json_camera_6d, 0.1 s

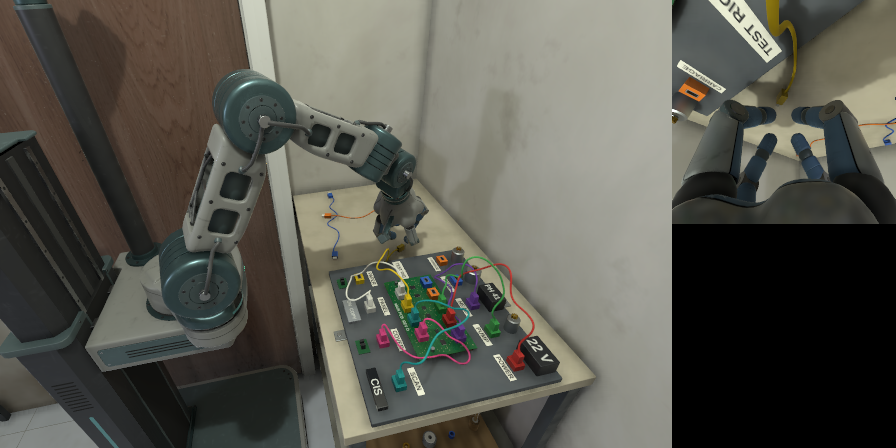R 167 13 871, 24 49 84, -38 -75 54, 36, tips 0 -27 157, 27 0 157, 0 27 158, -27 0 157. Base. Camera 562, -5 -83 -56
{"arm": {"position": [0.167, 0.013, 0.871], "rotation": [-0.892, 0.453, -0.005, -0.383, -0.748, 0.543], "gripper": 0.036, "thumb": [0.000, -0.027, 0.157], "index": [0.027, 0.000, 0.157], "middle": [0.000, 0.027, 0.158], "ring": [-0.027, 0.000, 0.157]}, "base": [0.000, 0.000, 0.000]}

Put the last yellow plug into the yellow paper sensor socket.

{"arm": {"position": [0.168, 0.019, 0.874], "rotation": [-0.926, 0.364, 0.102, -0.237, -0.770, 0.592], "gripper": 0.036, "thumb": [0.000, -0.028, 0.158], "index": [0.027, 0.000, 0.158], "middle": [0.000, 0.028, 0.158], "ring": [-0.028, 0.000, 0.158]}, "base": [0.000, 0.000, 0.000]}
